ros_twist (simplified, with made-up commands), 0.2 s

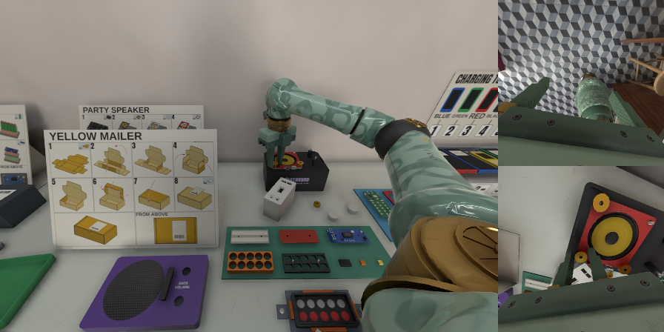R 497 -479 933, 0 0 -100, -20 -98 0, 28. L 239 479 958, 1 0 -100, 57 -82 1, 110. Base. Head -44 34. Camera 188 -61 1262, 60 -58 -56, -69 -72 0

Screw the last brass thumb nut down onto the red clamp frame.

right_twist: {linear: {x: -0.001, y: 0.002, z: 0.004}, angular: {x: 0.00, y: 0.00, z: 0.00}}
right_gripper: {position: 0.035}
left_twist: {linear: {x: 0.000, y: 0.000, z: 0.000}, angular: {x: 0.00, y: 0.00, z: 0.00}}
left_gripper: {position: 0.110}
cmd_vel: {linear: {x: 0.000, y: 0.000}, angular: {z: 0.00}}
head: {pan: 0.00, tilt: 0.00}
